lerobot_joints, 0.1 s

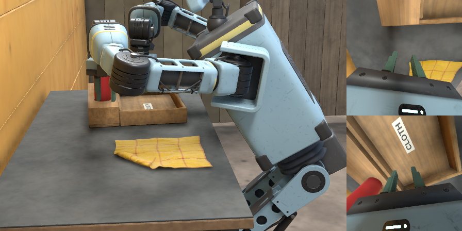R joints 145 19 -97 112 -72 86 2, 411 -35 103, 5 -5 -100, -100 2 -5, 37. L joints 131 42 -80 110 101 -100 -20, 477 177 123, 3 -3 -100, -100 0 -3, 37. Torso joints 331. Base. Camera 26 1894 572, 13 -95 -28, -99 -13 -1
{"right_j1.pos": 145.5, "right_j2.pos": 18.7, "right_j3.pos": -96.8, "right_j4.pos": 112.1, "right_j5.pos": -72.1, "right_j6.pos": 85.9, "right_j7.pos": 2.5, "right_grip.pos": 34, "left_j1.pos": 131.2, "left_j2.pos": 42.3, "left_j3.pos": -80.3, "left_j4.pos": 110.2, "left_j5.pos": 100.7, "left_j6.pos": -99.8, "left_j7.pos": -20.5, "left_grip.pos": 33, "t1.pos": 330.6, "forward.pos": 0.0, "left.pos": 0.0, "turn_left.pos": 0.0}

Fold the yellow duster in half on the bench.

{"right_j1.pos": 144.1, "right_j2.pos": 15.7, "right_j3.pos": -97.5, "right_j4.pos": 111.0, "right_j5.pos": -72.1, "right_j6.pos": 83.2, "right_j7.pos": 12.7, "right_grip.pos": 34, "left_j1.pos": 128.3, "left_j2.pos": 45.4, "left_j3.pos": -80.7, "left_j4.pos": 111.5, "left_j5.pos": 98.6, "left_j6.pos": -99.7, "left_j7.pos": -32.3, "left_grip.pos": 33, "t1.pos": 330.7, "forward.pos": 0.1, "left.pos": 0.0, "turn_left.pos": 0.0}
